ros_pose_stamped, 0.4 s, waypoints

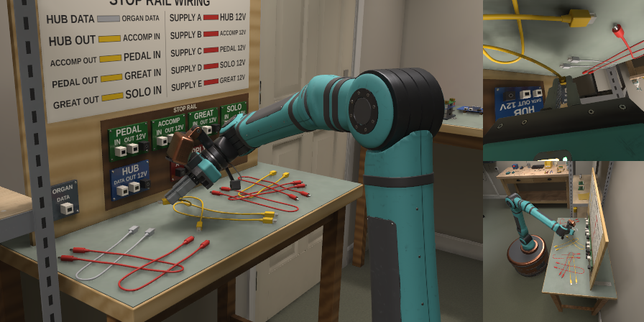R 698 -209 934, 48 62 -62, -79 61 0, 12. Base. Camera -80 788 1374, 49 -83 -27, -86 -51 1
pose: {position: {x: 0.6975, y: -0.2091, z: 0.9336}, orientation: {x: -0.395, y: 0.809, z: 0.192, w: 0.390}}
gripper: {position: 0.0119}
base: {forward: 0.0000, left: 0.0000, turn_left: 0.000}

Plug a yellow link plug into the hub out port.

pose: {position: {x: 0.7198, y: -0.2075, z: 0.9436}, orientation: {x: -0.230, y: 0.868, z: 0.113, w: 0.425}}
gripper: {position: 0.0000}
